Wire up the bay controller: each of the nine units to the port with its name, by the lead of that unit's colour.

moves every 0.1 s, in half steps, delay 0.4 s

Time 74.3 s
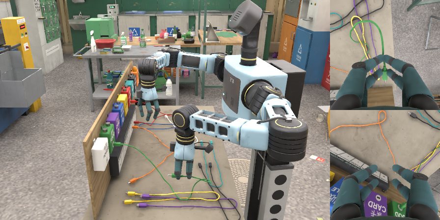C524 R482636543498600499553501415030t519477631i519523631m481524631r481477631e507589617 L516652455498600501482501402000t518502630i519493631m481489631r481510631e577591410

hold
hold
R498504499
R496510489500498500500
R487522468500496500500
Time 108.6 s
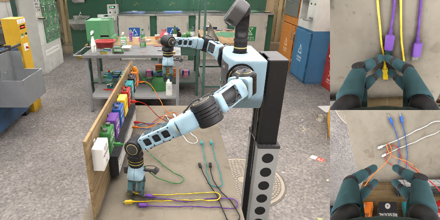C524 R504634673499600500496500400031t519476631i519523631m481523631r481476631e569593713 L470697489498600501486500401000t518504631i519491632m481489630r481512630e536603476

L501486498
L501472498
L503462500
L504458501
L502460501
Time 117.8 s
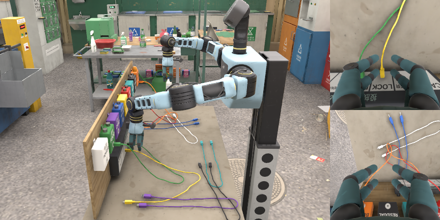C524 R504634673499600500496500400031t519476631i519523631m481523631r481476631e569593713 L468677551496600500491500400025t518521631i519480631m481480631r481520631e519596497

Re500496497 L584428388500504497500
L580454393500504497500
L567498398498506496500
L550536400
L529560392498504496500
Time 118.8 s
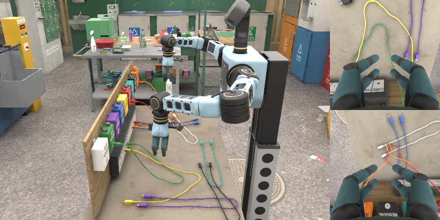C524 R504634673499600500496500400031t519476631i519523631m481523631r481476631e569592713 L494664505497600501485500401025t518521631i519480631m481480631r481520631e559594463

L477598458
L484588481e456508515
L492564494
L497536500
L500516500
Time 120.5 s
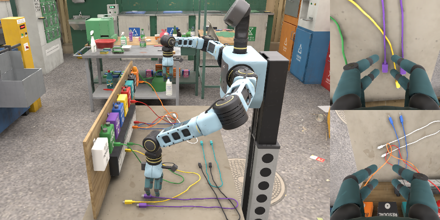C524 R504634673499600500496500400031t519476631i519523631m481523631r481476631e569592713 L488690484498600500483500402025t518521631i519480631m481480631r481520631e553598465

L502540501t500495500i500504500m500504500r500495500
L502534501t500495500i500504500m500504500r500495500
L502522501t500495500i500504500m500504500r500495500
Lt500495500i500504500m500502500r500501500
Lt500495500i500504500m500499500
Lt500495500i500504501m500499500
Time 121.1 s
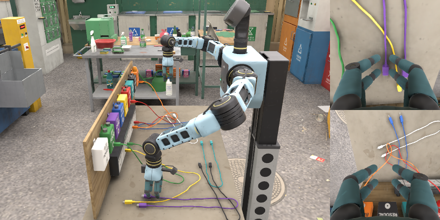C524 R504634673499600500496500400031t519476631i519523631m481523631r481476631e569592713 L487695484498600501483500402015t518515631i519484631m481484631r481515631e551599466

Lt500495500i500504501
Lt500496500i500505500r500499500
Lt500495500i500506500
L501502498t500494500i500507500
Li500507499
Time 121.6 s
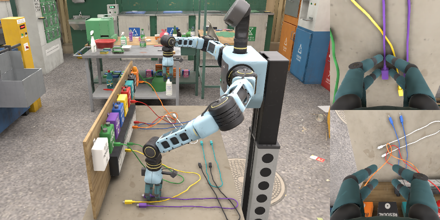C524 R504634673499600500496500400031t519476631i519523631m481523631r481476631e569592713 L487697484497600501483500402002t518507631i519489631m481484631r481516631e550600467

Lt500490495i500514493m500512496r500488496
Lt500475484i500537475m500535481r500465481
Lt500464470i500549452m500548460r500453460
Lt500462466i500551444m500549453r500451452
hold
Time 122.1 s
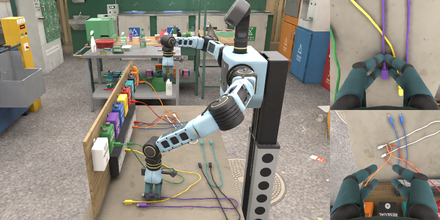C524 R504634673499600500496500400031t519476631i519523631m481523631r481476631e569592713 L487697485498600501483500402000t518505633i519490633m481483631r481515631e550600467

L502496497
L502488497
L503474500
L502462501
L502458501t501466470
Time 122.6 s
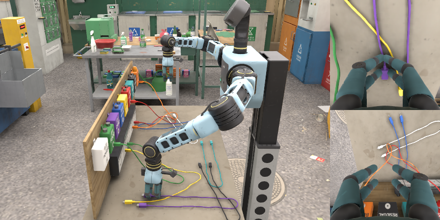C524 R504634673499600500496500400031t519476631i519523631m481523631r481476631e569592713 L487697485498600501483500402000t518502631i519492632m481487631r481513631e550600467

L502460501
L503470500
L503480500
hold
hold
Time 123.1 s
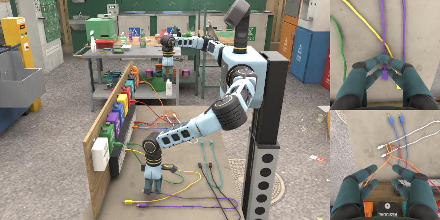C524 R504634673499600500496500400031t519476631i519523631m481523631r481476631e569592713 L487690484497600501483500402000t518500629i519492632m481487631r481512631e554598465

hold
L506490505
L512480511
L524458525
L534438541
L542426567
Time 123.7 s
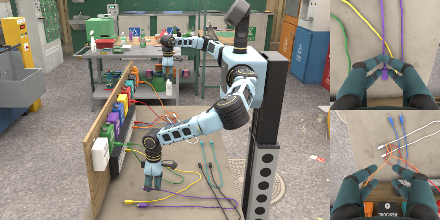C524 R504634673499600500496500400031t519476631i519523631m481523631r481476631e569592713 L488688484497600501483500402000t518500629i519492632m481487631r481512631e555598465

L540424590
L526436612
Re498502499 L509446622e446478519
L489438612500498497500
L476420592500496497500
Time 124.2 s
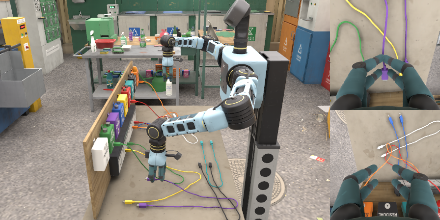C524 R504634672499600500496500400031t519476631i519523631m481523631r481476631e569592713 L493677493497600501483500401000t518500629i519492632m481487631r481512631e561596462

L464412565501494498500
L456422542501494498500
L451470528501492498500
L448526523501492498500
L447586520498492499500
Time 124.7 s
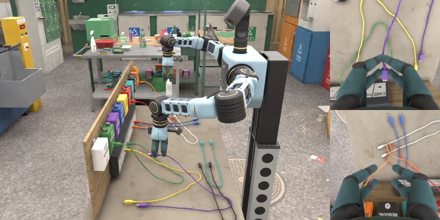C524 R504634673499600500496500400031t519476631i519523631m481523631r481476631e569592713 L492662516498600500484499401000t518500629i519492632m481487631r481512631e549591467

L447622520500492500500e436524549
L444630518499494502500e434534555
L442618514499494502500
L443590510
L447562508
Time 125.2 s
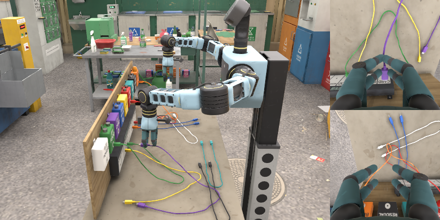C524 R504634673499600500496500400031t519476631i519523631m481523631r481476631e569592713 L481664522500600499490499401000t518500629i519492632m481487631r481512631e537591475

L459534504
L474516501
L488506499
hold
hold
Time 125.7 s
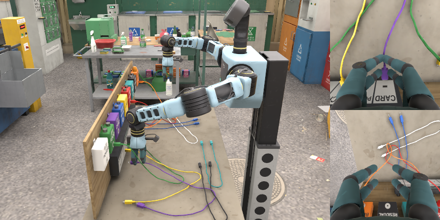C524 R504634673499600500496500400031t519476631i519523631m481523631r481476631e569592713 L468684525501600499493499400000t518500629i519492632m481487631r481512631e526598487

hold
hold
hold
L502500497
hold
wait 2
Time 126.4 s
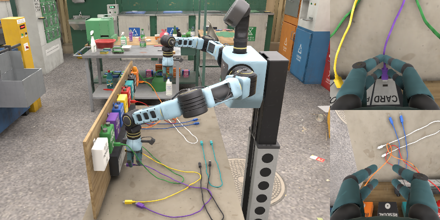C524 R504634673499600500496500400031t519476631i519523631m481523631r481476631e569592713 L466686525500600499493499400000t518500629i519492632m481487631r481512631e525599488

L491498498502498501500
L483498500
L478498499
L483500500500498500500
L487500500
L490500500
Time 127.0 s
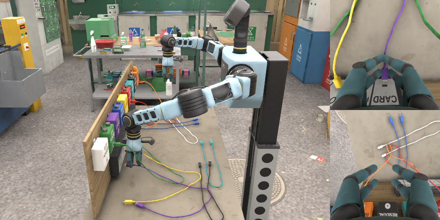C524 R504634673499600500496500400031t519476631i519523631m481523631r481476631e569592713 L465686524499600499494499400000t518500629i519492632m481487631r481513631e525599488

L490498500
L490498500
L488498499
L484500501
L480502500
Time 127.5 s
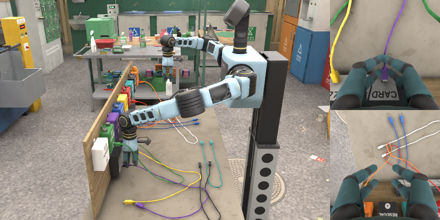C524 R504634673499600500496500400031t519476631i519523631m481523631r481476631e569592713 L461686525500600499495499400000t518500629i519492632m481487631r481513631e523600491

L476502499500500503500
L473502500
L468502499
R492502497500500500500 Li500550445
hold
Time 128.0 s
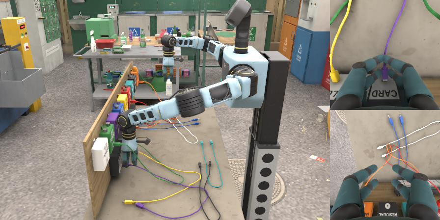C524 R505634673498600500496500400031t519476631i519523631m481523631r481476631e569592713 L461686525500600499495499400000t518500629i519492632m481487631r481512631e522601493

L490500500
L498500499
hold
hold
hold
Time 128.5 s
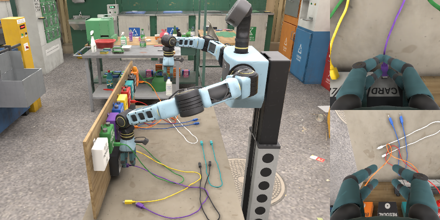C524 R505634673498600500496500400031t519476631i519523631m481523631r481476631e569592713 L459686525500600499495499400000t519500629i519492632m481487630r481512631e521602494

hold
L500500500
R500500500 L504500498
L511500498499502504500
L518500499498502509500
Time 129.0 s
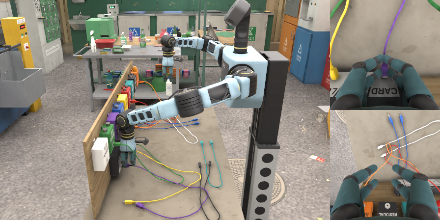C524 R504634673498600500496500400031t519476631i519523631m481523631r481476631e569592713 L459686525499600499495499400000t518500629i519492632m481487631r481512631e522601493

L520500500499504514500
L518500499498506519500
L513502500498506516500
L507502500499504512500
hold
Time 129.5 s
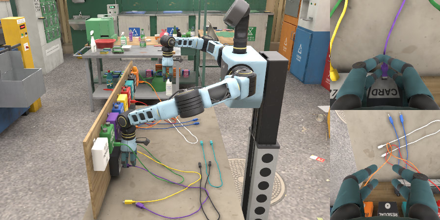C524 R504635673498600500496500400031t519476631i519523631m481523631r481476631e569592713 L460686525496600499494498400000t518500629i519492632m481487631r481512631e524600489

L501500498500500503500m500544457r500456456
Lm500539461r500461460
L503498500
Lt500470472i500549445
Lt500474477i500546454m500534468r500466468
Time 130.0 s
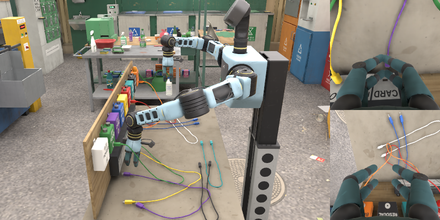C524 R504634673498600500496500400031t519476631i519523631m481523631r481476631e569592713 L462687525487599498491497400000t518500629i519492632m481495627r481504627e526599486

Lt500479482i500541464m500529476r500471476
Lt500484487i500535473m500522483r500478483
L504498498t500487490i500530478m500518487r500482486
L504496495501502498500t500501497i500511491m500503496r500497496
L503498492501504496500t501518502i500487500m500484503r500516503
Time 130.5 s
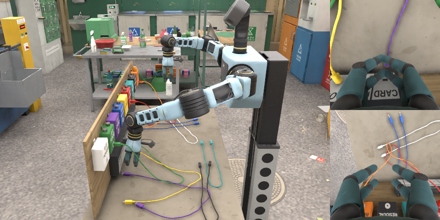C524 R504634673498600500496500400031t519476631i519523631m481523631r481476631e569592713 L462687525486599498492497400000t518501628i519493631m481495627r481504627e526599486

L503502490500506490500t501524503i500477502m500478505r500523505
L503510490501506486500t500520503r500520505
L502516491502508484500t500509501i500487502m500490502r500511502
L500516493502506487500i500496500r500503500
L501514496t500499500m500501500
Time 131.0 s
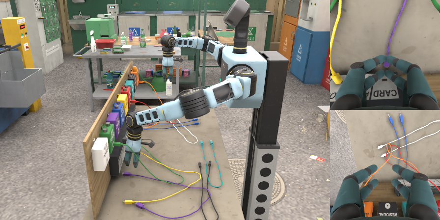C524 R504634673498600500496500400031t519476631i519523631m481523631r481476631e569592713 L462687524489599499490497401016t519518630i519486630m481484629r481516629e526599486

L502510497501502496500t500498500i500501500m500501500r500499500
L503504500
Lt500498500i500502500m500501500r500499500
Lr500499500
Lm500501500r500499500
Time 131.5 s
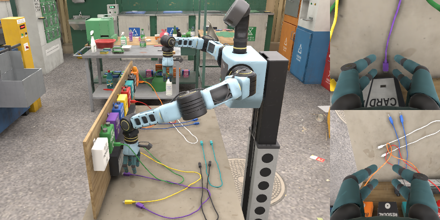C524 R504634673498600500496500400031t519476631i519523631m481523631r481476631e569592713 L462690522498600500486500401036t519526631i519474632m481475631r481526631e524602489

Lm500501500
L501502498t500497500i500506499m500504500r500496500
L502516497t500496500m500505500r500495500
L502530497500502500500t500496500i500506499m500505500
L502538497t500496500i500505500m500505500r500495500
L502534497t500496500i500504500m500505500r500496500
L501522498t500496500i500504500m500505500r500496500
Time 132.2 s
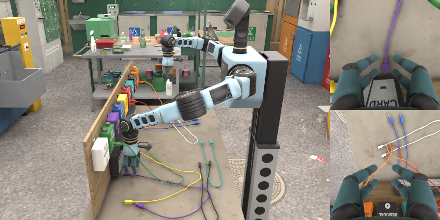C524 R504634673498600500496500400031t519476631i519523631m481523631r481476631e569592713 L462691523498600500485500401027t519522631i519479631m481478631r481522631e524602489

L503510500t500496500i500504500m500505500r500496500
Lt500496500i500504500m500505500r500496500
Lt500496500i500504500m500500501r500501500
Lt500496501i500504501m500499500r500501500
Lt500496500i500504500
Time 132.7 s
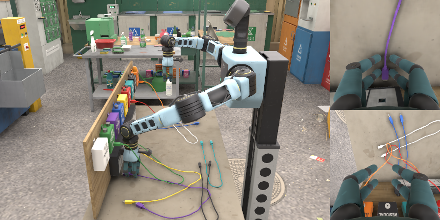C524 R504634673498600500496500400031t519476631i519523631m481523631r481476631e569592713 L462697522498600500484500401015t519516631i519485631m481485631r481516631e523606491

Lt500495500i500505500
Lt500495500i500505500
Lt500495500i500505500
Lt500495500i500505500
Lt500494500i500506500
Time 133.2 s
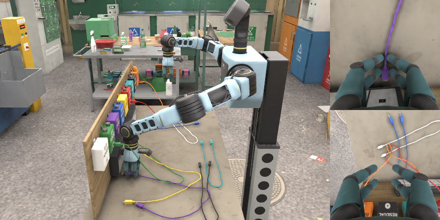C524 R504634673498600500496500400031t519476631i519523631m481523631r481476631e569592713 L462697522498600500484500401003t519510631i519491631m481485631r481517631e523606491

Lt500493499i500507499
L501504498t500490495i500514493m500513495r500487496
L503504500t500475483i500536474m500535479r500465480
R501498498 L503498500t500464470i500549451m500548459r500452460
L501488498t500462466i500550443m500549452r500450452
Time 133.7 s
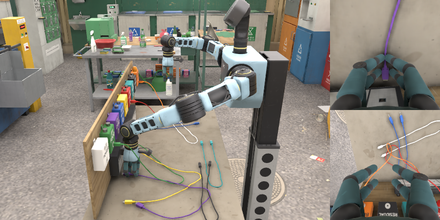C524 R504634673498600500496500400031t519476631i519523631m481523631r481476631e569592713 L462697522498600500484500401000t519507633i519492633m481485631r481517631e523605491

L502474497t501462468
L503462500i500549445r500451453
L503458500t501464470e503472492
L503460500m500548453e502476494
L503470500
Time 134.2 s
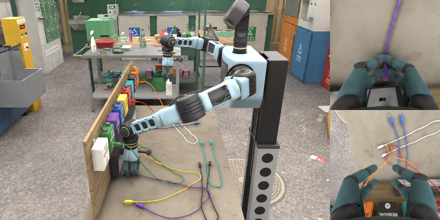C524 R504634673498600500496500400031t519476631i519523631m481523631r481476631e569592713 L462694522498600500485500401000t518503630i519494632m481489630r481514631e524605490

L502480501
hold
L501496498
hold
hold
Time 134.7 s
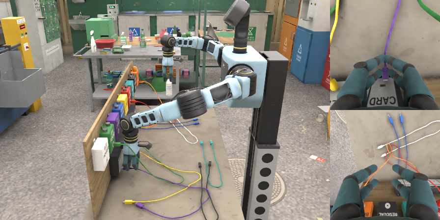C524 R504634673498600500496500400031t519476631i519523631m481523631r481476631e569592713 L462688522498600500484500401000t518503630i519494632m481489630r481514631e524600489

L513496502500498503500
L525494504499494504500
L537490508500490507500
L542488511501486508500
L527492510501486508500
L506496509501490506500
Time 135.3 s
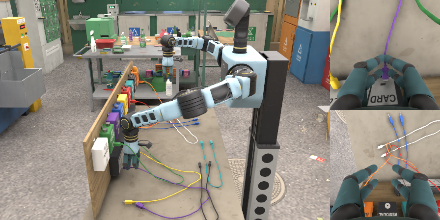C524 R504634673498600500496500400031t519476631i519523631m481523631r481476631e569592713 L464687523497600500486500401000t518503630i519494632m481489630r481514631e525599487

L490502507
L486504505
L490502503
hold
L501498498499500502500
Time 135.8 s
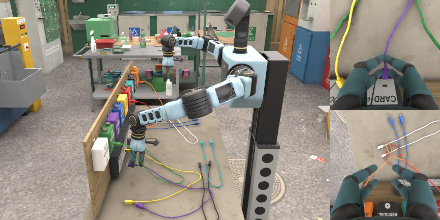C524 R504634673498600500496500400031t519476631i519523631m481523631r481476631e569592713 L467686525492600500494499400000t518503630i519494632m481489630r481514631e528598484

hold
hold
hold
L490498500501500498500
L480496500500500497500
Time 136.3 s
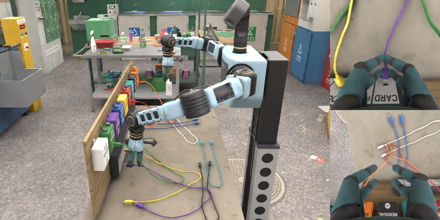C524 R504634673498600500496500400031t519476631i519523631m481523631r481476631e569592713 L466686525492600499494499400000t518503630i519494632m481489630r481514631e527598485

L477496500
L482498501
L487500500
L490500500
L491498498
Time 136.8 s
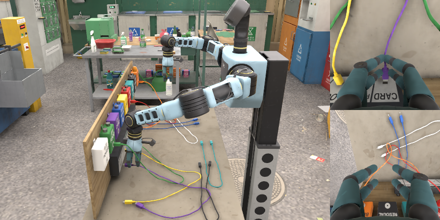C524 R504634673498600500496500400031t519476631i519523631m481523631r481476631e569592713 L463686525493600499494499400000t518503630i519494632m481489630r481514631e525599487

L490498500
L488500499
L486500499
L483500500
L480500500
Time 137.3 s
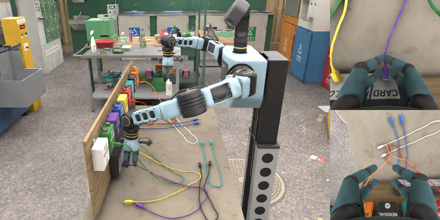C524 R504634673498600500496500400031t519476631i519523631m481523631r481476631e569592713 L461686525493600499494499400000t519503630i519494632m481488630r481514631e524600489

L477502500
L477502500
L481502498
hold
L490500497
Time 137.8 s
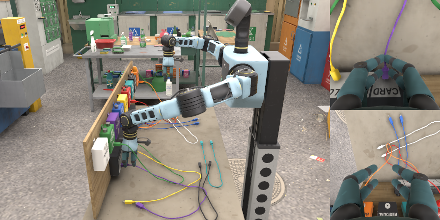C524 R505634673498600500496500400031t519476631i519523631m481523631r481476631e569592713 L459686525494600499494499400000t519503630i519494632m481489630r481514631e523600491

L497500498
L497500498
hold
hold
hold
